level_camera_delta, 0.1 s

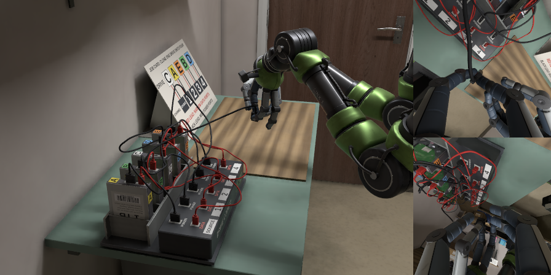R 131 458 1156, -34 66 -67, 89 46 -1, 26, tips 0 -22 145, 12 21 147, -12 22 147. L 123 450 1107, -21 97 15, -39 -22 89, 16, tips 0 -2 140, 12 -16 144, -12 -54 147. Base. Camera 690, -1 43 90, 100 2 0

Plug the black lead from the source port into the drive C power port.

R500499492498499500499t500500500i500500500m500500500 L500500500500500500485t500480486i500533483m500500500 B500500500
